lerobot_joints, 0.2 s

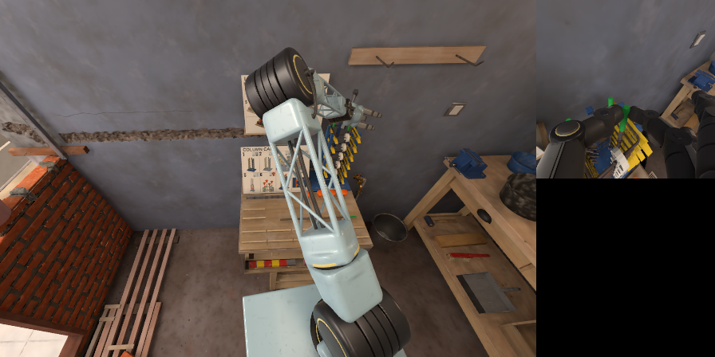R joints -19 48 -53 100 14 -5 116, 870 -386 514, 57 -66 -49, -73 -68 7, 3, tips 0 -14 175, 30 99 175, 0 12 177, -30 95 176. Torso joints 728. Base. Camera 19 190 1079, 67 -11 -74, -16 -99 0
{"j1.pos": -18.8, "j2.pos": 48.4, "j3.pos": -52.8, "j4.pos": 99.6, "j5.pos": 14.0, "j6.pos": -5.5, "j7.pos": 115.8, "grip.pos": 2, "thumb_x.pos": 0.0, "thumb_y.pos": -14.1, "thumb_z.pos": 174.9, "index_x.pos": 30.3, "index_y.pos": 99.4, "index_z.pos": 174.8, "middle_x.pos": 0.0, "middle_y.pos": 11.8, "middle_z.pos": 177.4, "ring_x.pos": -30.3, "ring_y.pos": 94.6, "ring_z.pos": 176.2, "t1.pos": 728.2, "forward.pos": 0.0, "left.pos": 0.0, "turn_left.pos": 0.0}

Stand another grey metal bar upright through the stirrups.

{"j1.pos": -17.9, "j2.pos": 49.1, "j3.pos": -52.0, "j4.pos": 99.6, "j5.pos": 11.3, "j6.pos": -5.9, "j7.pos": 118.6, "grip.pos": 0, "thumb_x.pos": 0.0, "thumb_y.pos": 15.9, "thumb_z.pos": 157.6, "index_x.pos": 30.3, "index_y.pos": 99.0, "index_z.pos": 175.0, "middle_x.pos": 0.0, "middle_y.pos": -33.4, "middle_z.pos": 145.9, "ring_x.pos": -30.3, "ring_y.pos": 94.4, "ring_z.pos": 176.3, "t1.pos": 728.2, "forward.pos": 0.0, "left.pos": 0.0, "turn_left.pos": 0.0}
